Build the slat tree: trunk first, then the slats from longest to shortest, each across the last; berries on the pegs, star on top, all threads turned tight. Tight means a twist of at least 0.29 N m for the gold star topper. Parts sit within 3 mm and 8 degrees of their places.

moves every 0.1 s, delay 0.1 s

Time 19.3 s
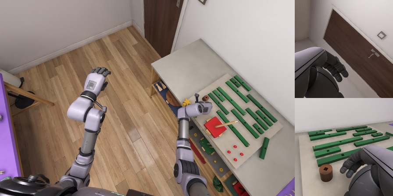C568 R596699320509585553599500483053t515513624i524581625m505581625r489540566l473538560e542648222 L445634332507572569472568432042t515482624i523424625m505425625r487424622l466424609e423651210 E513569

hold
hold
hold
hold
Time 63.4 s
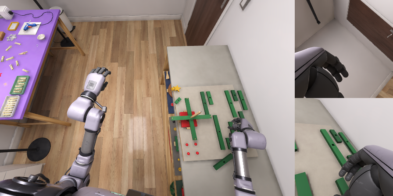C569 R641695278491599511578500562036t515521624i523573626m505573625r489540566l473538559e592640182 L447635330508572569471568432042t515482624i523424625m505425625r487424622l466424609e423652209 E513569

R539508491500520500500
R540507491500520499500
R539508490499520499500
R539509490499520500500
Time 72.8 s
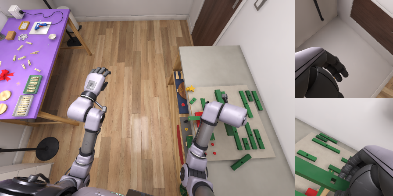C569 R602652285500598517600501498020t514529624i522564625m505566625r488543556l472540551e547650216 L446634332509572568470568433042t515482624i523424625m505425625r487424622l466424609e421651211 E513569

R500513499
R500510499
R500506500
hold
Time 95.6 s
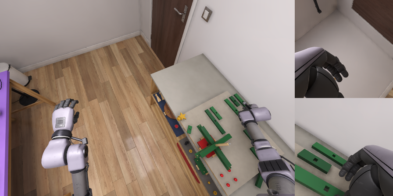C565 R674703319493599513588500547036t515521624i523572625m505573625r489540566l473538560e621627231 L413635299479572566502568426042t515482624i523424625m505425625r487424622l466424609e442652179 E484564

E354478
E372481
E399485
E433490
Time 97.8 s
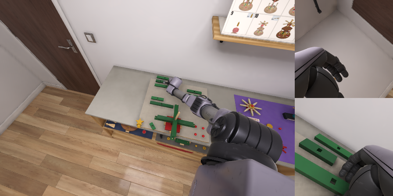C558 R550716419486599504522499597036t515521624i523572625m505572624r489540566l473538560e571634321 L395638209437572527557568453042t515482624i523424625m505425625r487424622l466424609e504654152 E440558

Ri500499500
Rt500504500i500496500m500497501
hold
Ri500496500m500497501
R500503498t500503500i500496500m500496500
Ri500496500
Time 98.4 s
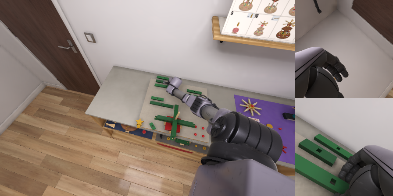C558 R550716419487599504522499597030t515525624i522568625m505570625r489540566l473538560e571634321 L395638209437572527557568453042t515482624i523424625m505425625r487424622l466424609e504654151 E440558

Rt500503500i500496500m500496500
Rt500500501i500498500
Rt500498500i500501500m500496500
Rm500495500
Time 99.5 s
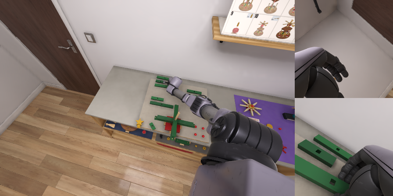C558 R550715419487599504522499598027t515524624i522566625m505567626r489540566l473538560e571634321 L395638209437572527557568453042t515482624i523424625m505425625r487424622l466424609e504654151 E440558

Rm500494499
Rm500494499
Rm500494499
hold
Rm500494499
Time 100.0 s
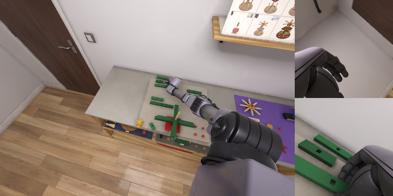C558 R550715419487599504522499598026t515524624i522566625m505564626r489540566l473538560e571634321 L395638209437572527557568453042t515482624i523424625m505425625r487424622l466424609e504654151 E440558

hold
Rm500498499
Rt501512498i500494499m500494498r500500499l500500499
Rt502523494i499489497m500488495r500500497l500500497
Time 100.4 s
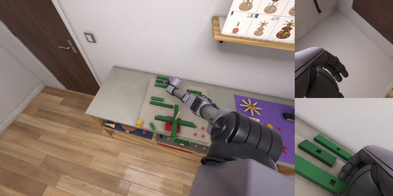C558 R550715419487599504522499598026t515523624i522566625m505563626r489540566l473538560e571634321 L395638209437572527557568453042t515482624i523424625m505425625r487424622l466424609e504654151 E440558

R500503496t503530489i499486495m500483492
R500500496t503527490i499486495r500500497l500500497
R500495497t503527490i499485495m500482492r500500497
R501486499t503524492i499487496m500484494l500500498
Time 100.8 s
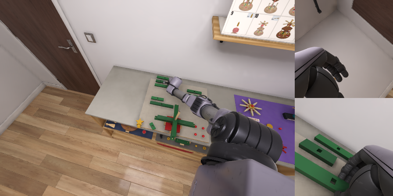C558 R550715419486599504522499597020t515528624i522563625m505563625r489540562l473538556e571634320 L395638209437572527557568453042t515482624i523424625m505425625r487424622l466424609e504654151 E440558

R501479501t502519494i499490497m500487495r500500497l500500498
R500480501l500501498
R499486500r500501497l500501498
R499493500l500501498
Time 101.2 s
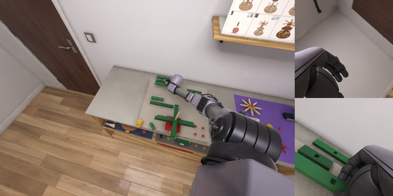C558 R550709418486599503523500597021t515527624i522563625m505562625r489540559l473538554e579632321 L395638209437572527557567453042t515482624i523424625m505425625r487424622l466424609e504654151 E440558

hold
Rr500501499l500501499
hold
R499499499
R493494494500498500500
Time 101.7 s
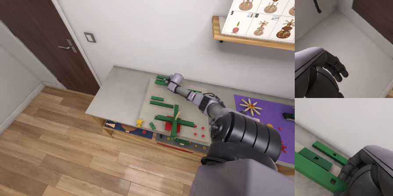C558 R550707418486599503523500597021t515527624i522563625m505562625r488542556l472539552e580631321 L395638209437572527557567453042t515482624i523424625m505425625r487424622l466424609e504654152 E440558

R485488487499496500500
R475481479499493499500
R468475474498491499500t501523493i499489497m500486494r500501499l500501499
R464473472498490500500t502526491i499488496m500485493
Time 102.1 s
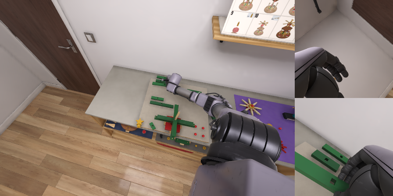C558 R542701412487599502515500599021t515527624i522563625m505562625r488542556l472540551e586629320 L395638209437572527557567453042t515482624i523424625m505425625r487424622l466424609e504654152 E440558

R463472471498490500500t502529489i499486495m500483492
R464473471498491500500
R463473471497490500500
R463472471497490500500i499487495
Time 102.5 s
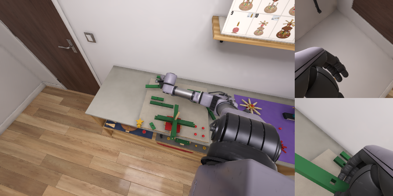C558 R527689400488599498502503600020t514527624i522562625m505562625r488543555l472540551e592626320 L395638209437572527557567453042t515482624i523424625m505425625r487424622l466424609e504654152 E440558

R463472471498490499500
R464473471498490499500
R464473472498490500500
R464473472498491500500
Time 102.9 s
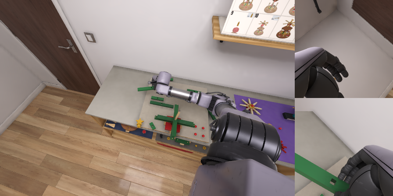C558 R512678387490599493488505599020t514527624i522562625m505562625r488543555l472540551e590627320 L395638209437572527557567453042t515482624i523424625m505425625r487424622l466424609e504654152 E440558

R465474473498491500500
R472480478498493500500
R482486485499495500500
R491493493499497500500
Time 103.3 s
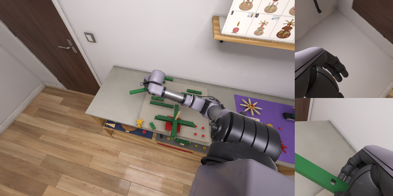C558 R499668377490599490477507597020t514527624i522562625m505562625r488543555l472540551e582633318 L395638209437572527557568453042t515482624i523424625m505425625r487424622l466424609e504654152 E440558

Rt503522493i499491497m500487494
R500500500t502520494i499492497m500487495
hold
hold
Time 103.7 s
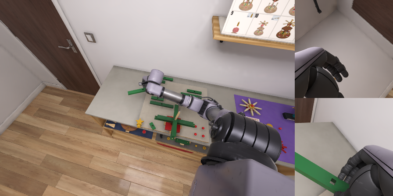C558 R498667376491599490475508596021t515527624i522563625m505562626r488543555l472540551e579634317 L395638209437572527557568453042t515482624i523424625m505425625r487424622l466424609e504654152 E440558

B500502494
B502505484
B503508471
B505511461
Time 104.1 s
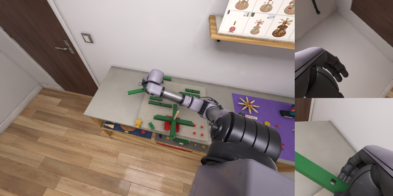C558 R499667376491599489476508597021t515527624i522563625m505562626r488543555l472540551e579634317 L394638210437572528556567452042t515482624i523424625m505425625r487424622l466424609e504654152 E440558

B507514450
B508517441
B509519434
B510521427
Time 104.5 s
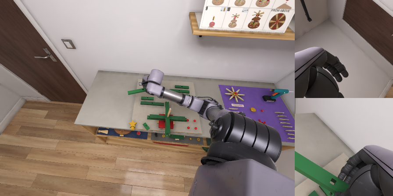C558 R501667376490599490477508597021t515527624i522563625m505562626r488543555l472540551e579634317 L394638211437572529556568451042t515482624i523424625m505425625r487424622l466424609e504654152 E440558

B511523422
B511524419
B511523419
B511522421
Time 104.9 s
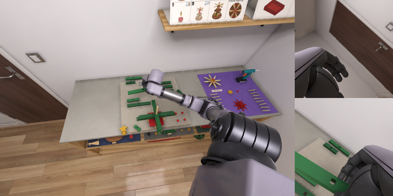C558 R501668375490599489478508597021t515527624i522563625m505562626r488543555l472540551e580635317 L394638211437572529555567451042t515482624i523424625m505425625r487424622l466424609e504655151 E440558

R500500501 B511522423
B510521428
Rm500487494 B509519434
B508516442
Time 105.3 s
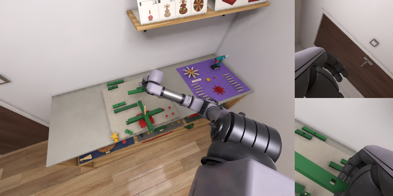C557 R500666377490599489476508597021t515527624i522563625m505562626r488543555l472540551e579633319 L394636211437572528556567452042t515482624i523424625m505425625r487424622l466424609e505653153 E440558

B506514451
B505511462
B503508472
B502505484
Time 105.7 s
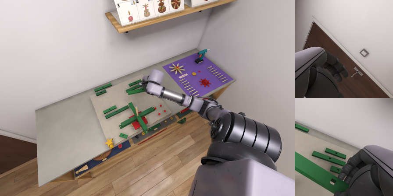C557 R498666377490599489475508596021t515527624i522563625m505562626r488543555l472540551e579633319 L395636210437572527557567453042t515482624i523424625m505425625r487424622l466424609e505653153 E440558

R500500500500500499500
R500500500
hold
hold
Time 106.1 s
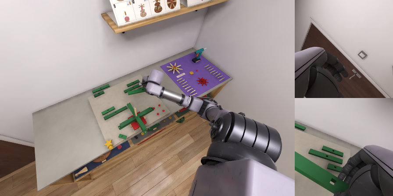C557 R497666377491599489474508596021t515527624i522563625m505562626r488543555l472540551e579633319 L395636208436572527557567453042t515482624i523424625m505425625r487424622l466424609e505653153 E440558

hold
R497493490501498500500
R493485479501495501500
R489478468502492502500
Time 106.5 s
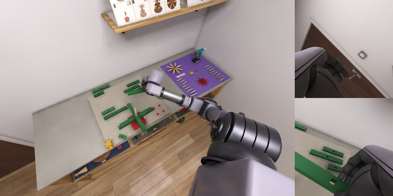C557 R496664374491599490472507596021t515527624i522563625m505562626r488543555l472540551e579634318 L395636209436572527557568453042t515482624i523424625m505425625r487424622l466424609e505653152 E440558

R488473462502490502500t502522493
R486469457502489502500t502525491i499490497m500485493
R486471456502489502500t503528490i499488496m500484492
R485482455502489502500t503529489m500483491
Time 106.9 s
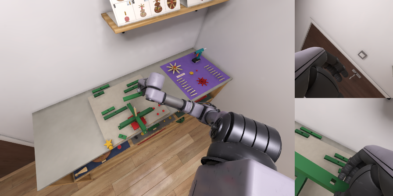C557 R491652358490599492459503591020t515527624i522563625m505562626r488543555l472540551e578637314 L395636209436572527557567453042t515482624i523424625m505425625r487424622l466424609e505653152 E440558

R485494455502489502500
R487503461501491502500m500483492
R491508472501493501500
R495506486t502526491i499489497m500485493
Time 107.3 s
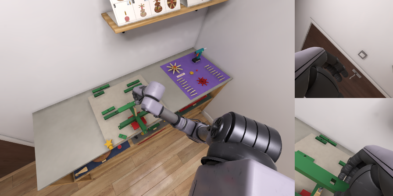C557 R485650341488599493446499584020t515527624i522563625m505562625r488543555l472540551e565649295 L395636208436572527557567453042t515482624i523424625m505425625r487424622l466424609e505653153 E440558

R498503495t502520494i499492498m500487494
hold
hold
R500503500499500501500
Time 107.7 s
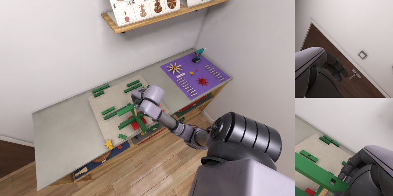C557 R485651338488599494444499583021t515527624i522563625m505562625r488543555l472540551e561652288 L395636209436572527557568453042t515482624i523424625m505425625r487424622l466424609e505653152 E440558

R499506500
R500509500499500501500
R500511500
R500513500500500501500
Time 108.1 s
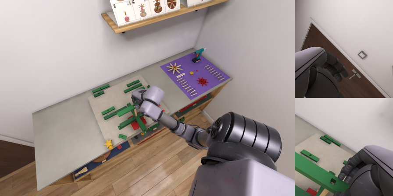C557 R484654338487599492444499583021t515527624i522563625m505562625r488543555l472540551e563652288 L395636208436572527557567453042t515482624i523424625m505425625r487424622l466424609e505652152 E440558

R500512500
R500510500
R500507500
Rt501521493
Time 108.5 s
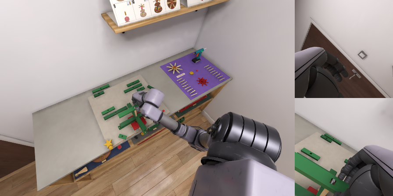C557 R484659338486599492444498583021t515527624i522563625m505562625r488543555l472540551e566652285 L395636209436572527557567453042t515482624i523424625m505425625r487424622l466424609e505653152 E440558

hold
hold
R500506500500499500500t501521494
R500514500500499499500
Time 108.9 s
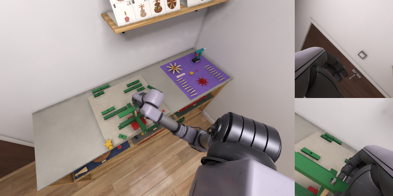C557 R484659338486599493444498583021t515527624i522563625m505562625r488543555l472540551e566652285 L395636209436572527557568453042t515482624i523424625m505425625r487424622l466424609e505653152 E440558

R500526500
R500536500
R500542500
R500541500501500500500t501524492i499490497m500486494
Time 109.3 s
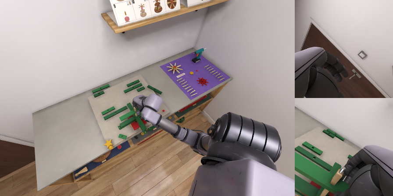C557 R484672338487599492444499583021t515527624i522563625m505562625r488543555l472540551e568652281 L395636208436572527557567453042t515482624i523424625m505425625r487424622l466424609e505653152 E440558

R500537499t502527490i499489496m500485492
R500529499t502530489i499488496m500483492
R500518500
R500509500
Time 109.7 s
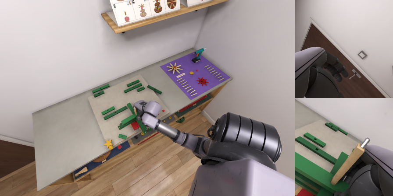C557 R484686338487599493444499583020t514527624i522562625m505562625r488543555l472540551e570653275 L395636209436572527557567453042t515482624i523424625m505425625r487424622l466424609e505653152 E440558

Rt502522493i500491497m500486494
Rt502520493i500492497m500487494
hold
Rt502521494
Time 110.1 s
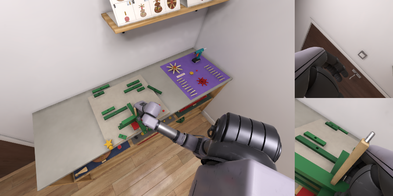C557 R484687338487599493444498583021t514527624i522563625m505562625r488543555l472540551e570653274 L395636209436572527557568453042t515482624i523424625m505425625r487424622l466424609e505653152 E440558

Rt501516496i500494498m500490496
Rt500505499i500498500m500497499
Rt500500499i500501500m500501500
Rt500499500
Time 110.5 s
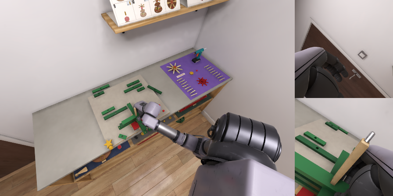C557 R484687338487599493444498583022t514526624i522563625m505563626r488543555l472540551e570653274 L395636209436572527557568453042t515482624i523424625m505425625r487424622l466424609e505653152 E440558

Ri500501500
Ri500501500m500501500
Rt500498500i500503500m500503500
Rt500494500i501506500m500509500r500499503l500499502
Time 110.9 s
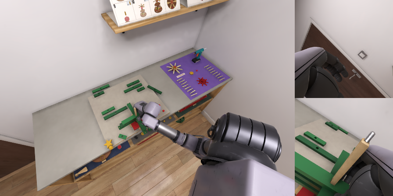C557 R484687338487599493444498583026t514524624i522565625m505564626r488543555l472540551e570653274 L395636209436572527557567453042t515482624i523424625m505425625r487424622l466424609e505652152 E440558

Rt501495500r500499505l501498505
Rt501499500i500504500m500504499r500499506l501497505
Rr500499506l500498505
R502495501t500502500r500499505l500500504
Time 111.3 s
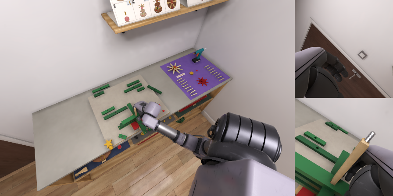C557 R484687338487599493444498583036t515520624i523571625m505572625r488541561l473538556e570653274 L395636209436572527557567453042t515482624i523424625m505425625r487424622l466424609e505652152 E440558

R505490504t500501500i500501500m500501500l500500503
R509482512r500499502
R511475521
R507471532
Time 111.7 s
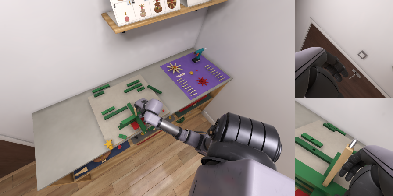C557 R487682341487599493444498583036t515521624i523572625m505572625r489540566l473537559e573652279 L395636208436572527557567453042t515482624i523424625m505425625r487424622l466424609e505652152 E440558

R501469539
R497467543500501500500
R495468543
R489472540
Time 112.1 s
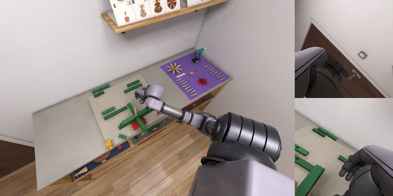C557 R487669358487599493444498583036t515521624i523572625m505573625r489540566l473537559e578644301 L395636208436572527557568453042t515482624i523424625m505425625r487424622l466424609e505652152 E440558

R480479534
R466488526500501500500
R455495520
R448499515500501499500
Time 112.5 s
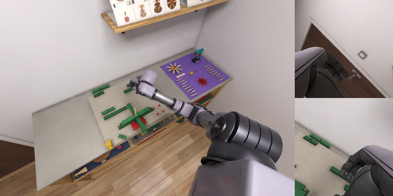C557 R476661371487599493445499583036t515521624i523572625m505573625r489540566l473537559e566640313 L395636209436572527557568453042t515482624i523424625m505425625r487424622l466424609e505653152 E440558

R448500514
R448502513
R452506510
R462518499
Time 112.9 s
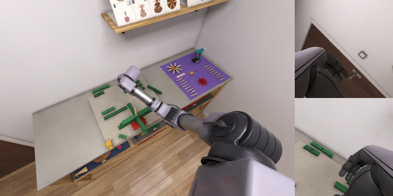C557 R455661377488599492445500584036t515521624i523572625m505573625r489540566l473537559e536641310 L395636209436572527557568453042t515482624i523424625m505425625r487424622l466424609e505653153 E440558

R475531488501501500500
R486542478
R491547474500501500500
R492548472
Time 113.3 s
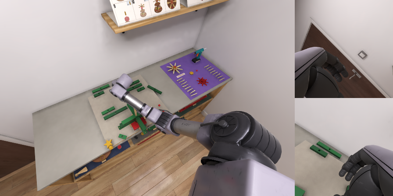C557 R445675372488599492446500584036t515521624i523572625m505573625r489540566l473537559e524641303 L395636209436572527557567453042t515482624i523424625m505425625r487424622l466424609e505653153 E440558

R493548473
R492547473
R492545474500501500500
R493537479
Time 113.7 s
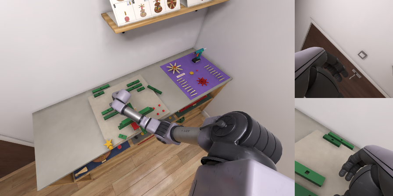C557 R442695361488599492447500585036t515521624i523572625m505573625r489540566l473537559e523645293 L395636209436572527557567453042t515482624i523424625m505425625r487424622l466424609e505653153 E440558

R496525486
R499513493
hold
hold
